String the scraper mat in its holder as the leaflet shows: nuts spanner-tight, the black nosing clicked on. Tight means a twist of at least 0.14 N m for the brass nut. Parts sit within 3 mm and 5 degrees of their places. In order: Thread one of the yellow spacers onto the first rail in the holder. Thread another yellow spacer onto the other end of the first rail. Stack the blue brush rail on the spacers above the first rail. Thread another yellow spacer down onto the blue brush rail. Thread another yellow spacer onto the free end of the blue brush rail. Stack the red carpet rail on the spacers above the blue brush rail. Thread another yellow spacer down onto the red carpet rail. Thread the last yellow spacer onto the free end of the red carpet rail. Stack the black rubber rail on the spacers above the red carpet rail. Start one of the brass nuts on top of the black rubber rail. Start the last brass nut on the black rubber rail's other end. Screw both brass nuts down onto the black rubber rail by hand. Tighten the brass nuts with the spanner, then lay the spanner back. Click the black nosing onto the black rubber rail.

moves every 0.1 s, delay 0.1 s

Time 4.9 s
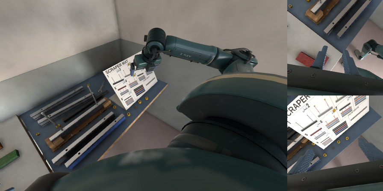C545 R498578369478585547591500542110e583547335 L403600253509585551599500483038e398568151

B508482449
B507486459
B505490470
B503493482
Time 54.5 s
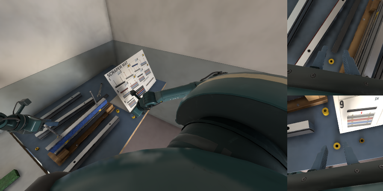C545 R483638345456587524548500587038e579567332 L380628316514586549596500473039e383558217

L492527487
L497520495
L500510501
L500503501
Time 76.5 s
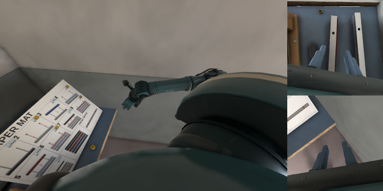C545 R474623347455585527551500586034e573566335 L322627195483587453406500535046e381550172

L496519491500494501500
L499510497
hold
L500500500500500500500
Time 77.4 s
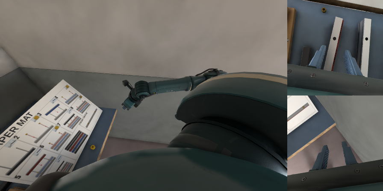C545 R474623347455585527551500586034e573566335 L320637190488586451403500524046e381556177

L501519499
L500520500
L500518500
L500514501
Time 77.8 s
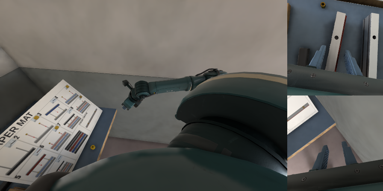C545 R474623347455585527551500586034e573566335 L320645190487587451403500525046e381560180

L500509500
L500505500
hold
hold
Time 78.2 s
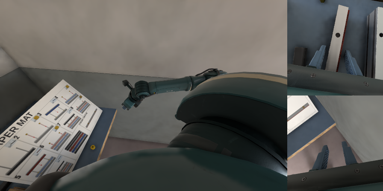C545 R474623347455585527551500586034e573566335 L321649189487587452403500525046e381561181

L500500500500500500460
L500500500500500500460
L500500500500500500460
L500500500500500500467
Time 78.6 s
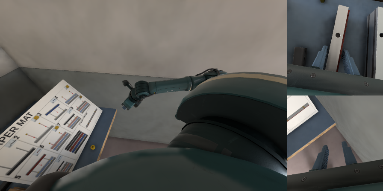C545 R474623347455585527551500586034e573566335 L321649190487587452403500525029e381561181

hold
hold
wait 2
L500491500
L500482500
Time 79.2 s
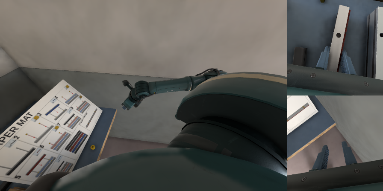C545 R474623347455585527551500586034e573566335 L321649189487586451403500525027e381561181

L500473502501502500500
L500466505501504500500
L500457510501509500500
L501451515501513499500
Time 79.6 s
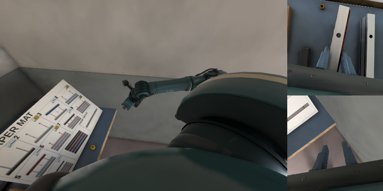C545 R474623347455585527551500586034e573566335 L320638190485586452404500528027e381556176

L502449518500516499500
L503450520500517500500
L504451522501519500500
L505451524501520500500
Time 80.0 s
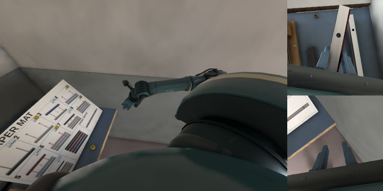C545 R474623347455585527551500586034e573566335 L321615199473586457415500553027e383545166

L506452526500520500500
L507454528500520499500e501487495
L509455529500521499500
L511456531501522500500
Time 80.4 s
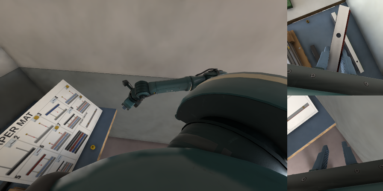C545 R474623347455585527551500586034e573566335 L323596209463586466433500574027e383541163

L513458533501523500500
L515460535500523500500
L518463537500523500500
L520466539501524499500
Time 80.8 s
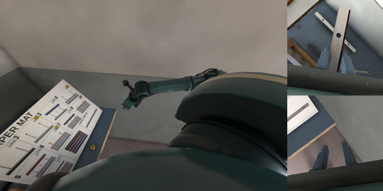C545 R474623347455585527551500586034e573566335 L330576225452586483466500594027e383537165

L523471541500524499500
L526475543500524500500e495492515
L530480544501523500500e495492516
L532483544501523499500e495491519
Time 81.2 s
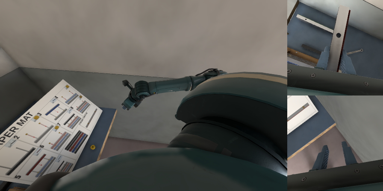C545 R474623347455585527551500586034e573566335 L338566241449586498497500600027e381535169

L533488544500523499500
L534491543500522500500
L536495543500522500500
L537498543500522500500
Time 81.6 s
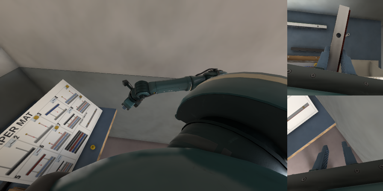C545 R474623347455585527551500586034e573566335 L354560262452586518535500594027e378532181

L537502542500522499500
L538504541500522499500
L539505540500522499500e499497528
L540506540500522500500
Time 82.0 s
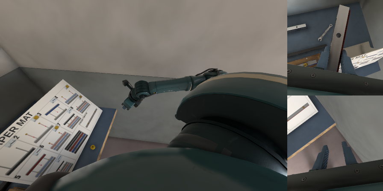C545 R474623347455585527551500586034e573566335 L371561280461586532564500577027e377532192

L540508539500523500500
L540510537500524499500
L539512535500525499500
L540513533500525500500
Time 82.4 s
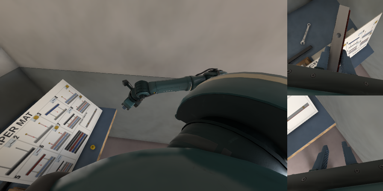C545 R474623347455585527551500586034e573566335 L386565295473586543584500554027e377533202

L539513531500525500500
L537512528500525500500
L535513524500525500500e505507521
L534513522499525500500e505506521
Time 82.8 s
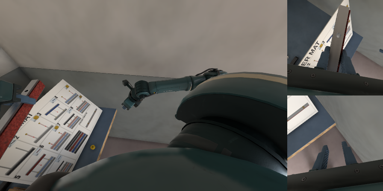C545 R474623347455585527551500586034e573566335 L404571310493586550599500513027e380537215

L533514519499525500500e507507522
L532513518500525500500e507508520
L529513515500524500500
L525511512500522500500
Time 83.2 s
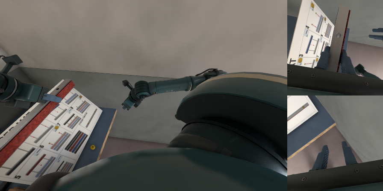C545 R474622347455585527551500586034e573566335 L419577319513586549597500475027e383541224

L519508508500517501500
L512505504500511501500
L506502501499505500500
hold
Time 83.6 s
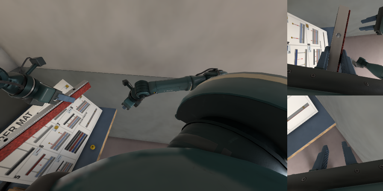C545 R474622347455585527551500586034e573566335 L426581322523586545589500454027e384543228

L500499500499500501500
hold
B500501501
B497504505
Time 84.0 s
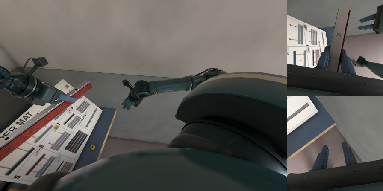C545 R474622347455585527551500586034e573566335 L426581322523586545589500453027e385543228

L499499499 B493511512
B488519520
B484525526
B482529531
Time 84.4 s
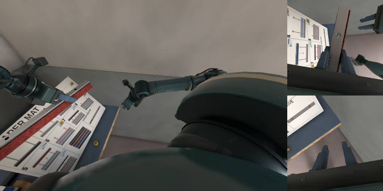C545 R474622347455585526551500586034e573566335 L426581322523587544589500454027e384543228

B481531534
B481531533
B482528530
B485523526
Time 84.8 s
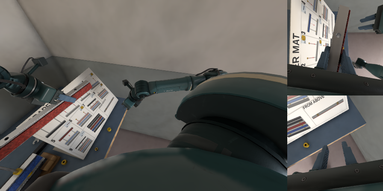C545 R474622347456585527551500586034e571566335 L426581322523586545589500454027e384543225

B489517519
B494509511
B498504505
B498506506
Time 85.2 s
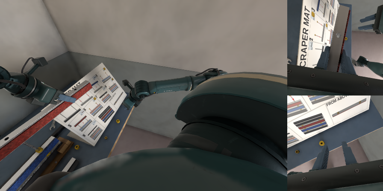C545 R474622348456585527551500586034e573566336 L426581322523586545589500454027e385543229

B496513512
B493521519
B491527525
B489530529
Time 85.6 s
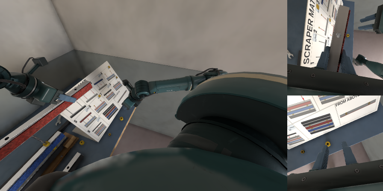C545 R474622347455585527551500586034e571566335 L426581322523586545589500454027e384543225

B489532531
B489532531
B489530529
B491527526
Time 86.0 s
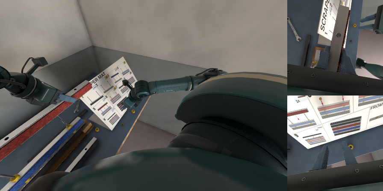C545 R474622347455585527551500586034e571566335 L426581322523586545589500454027e384543225

B493521520
B495514514
B497507507
hold
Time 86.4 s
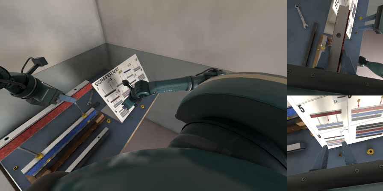C545 R474622348456585527551500586034e573566336 L426581322523586545589500454027e385543228

hold
hold
hold
hold
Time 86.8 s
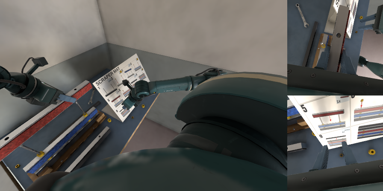C545 R474622347455585527551500586034e573566335 L426581322523586545589500454027e385543228

R507501505500502500504 L500508500
R515503512500504500500 L500516500
R524508520500507499500 L500520499
R531512525499508499500 L500517499499500501500
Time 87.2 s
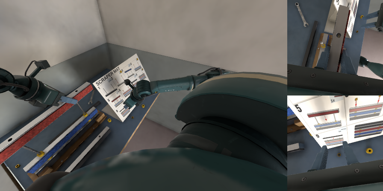C545 R477623350456585528554500584038e575565335 L426585322523586545589500454027e385545228

R536515528499509499500 L500510499
R538517530500509499500
R534520527500507500500
R528521523499505500500
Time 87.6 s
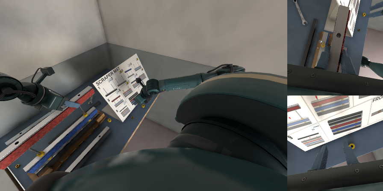C545 R493630363462586533565500576038e585558331 L426590322523587544588501453027e385547228

R516520515500504500500
R505517507500502500500
R500511501
hold
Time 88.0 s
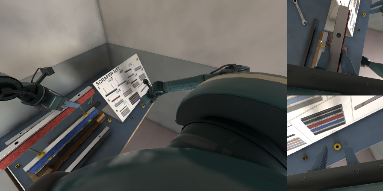C545 R499638369463587534569500573038e585559331 L426590322523587544589501453027e385547228

R499500500 L500499500
hold
L498499500
L492500501
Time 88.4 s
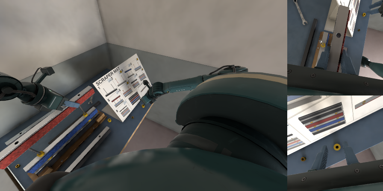C545 R499639369463587534569500573038e585560331 L426590322523587544588501453027e385547228

L485501503
L480502505498501501500
L479502505
L484504504
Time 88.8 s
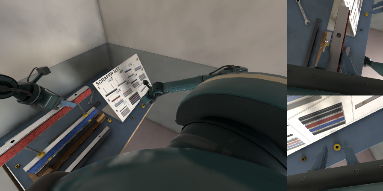C545 R499639369463587534569500573038e585560331 L419590324523587543588500452027e385547228

L489506502
L494506501
L497507500
L500507499
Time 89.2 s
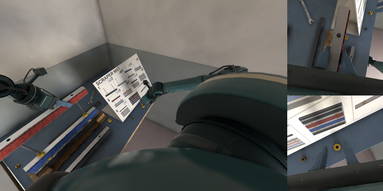C545 R499639369463587534569500573038e585560331 L415593325523587543588500453027e385549228

L500506499
L500503500
hold
hold
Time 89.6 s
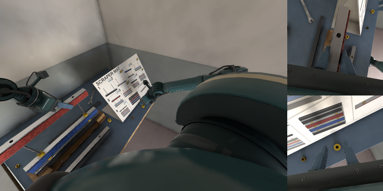C545 R499639369463587534569500573038e584560331 L415595325523587543588500452027e385550228

hold
L500498501498500499500
L499499502497500497500
L499501502496500498500
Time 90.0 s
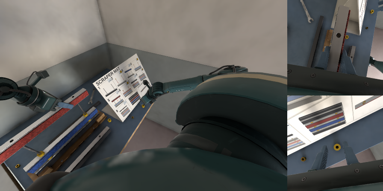C545 R499639369463587534569500573038e584560331 L415595325525588541588497452027e386550229

L500503501497500499500
L500505501498500500500
L500506500498501500500
L500505500500501500500
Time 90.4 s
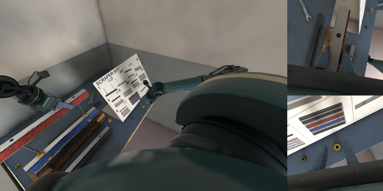C545 R499639369463587534569500573038e584560331 L415597325526588539588495452027e386550230

L500506499502500500500
L500507499502500500500
L499507498502500500500
L499507499502500499500
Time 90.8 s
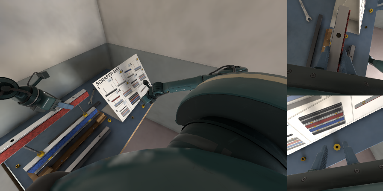C545 R499639369463587534569500573038e584560331 L415597325526588540587497452027e386551229

L499507499
hold
hold
L500504498502499501500
L500502497503499503500
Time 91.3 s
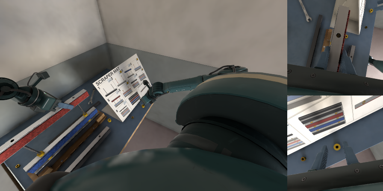C545 R499639369463587534569500573038e584560331 L415597325526588541587497451027e386551229

L501501497503499505500
L501498497502499506500
L501499498501499504500
L500501499500499502500
